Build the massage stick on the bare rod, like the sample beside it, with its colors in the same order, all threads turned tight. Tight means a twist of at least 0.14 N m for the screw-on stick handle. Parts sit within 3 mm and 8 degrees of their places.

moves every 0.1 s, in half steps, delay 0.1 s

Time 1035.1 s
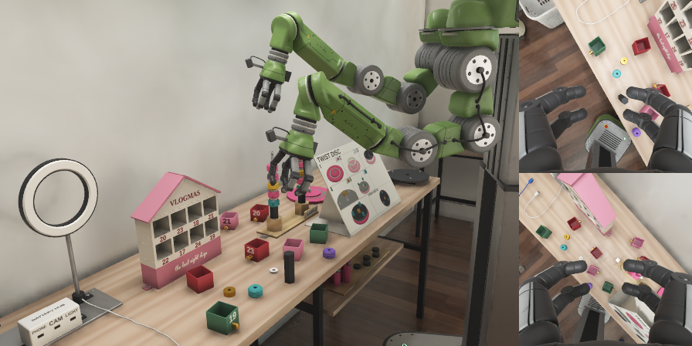C517 R499553590466594494482500598046t518469630i518531631m482531630r482469631e582536614 L512591511468594488464500593052t518534633i518467633m482466633r482534633e596572532

B508559490
B509560490
B510562489
B510563489
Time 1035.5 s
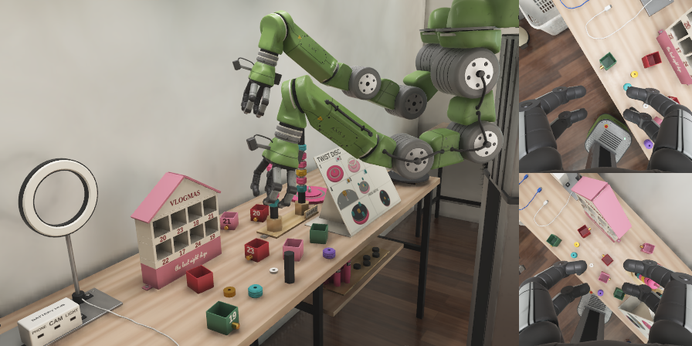C517 R491553571466594495485500599046t518469630i518531631m482531630r482469631e575536592 L501591492468594489466500594052t518534633i518467633m482466633r482534633e586572510

B509564489
B509564489
B509564489
B510563489
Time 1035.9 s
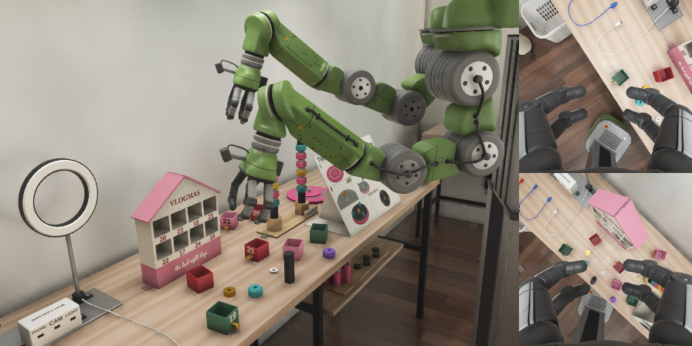C517 R479554548466594496489500599046t518469630i518531631m482531630r482469631e563536564 L486591468467594490470500595052t518534633i518467633m482466633r482534633e571572481

B510564489
B509563490
B509562490
B509561490
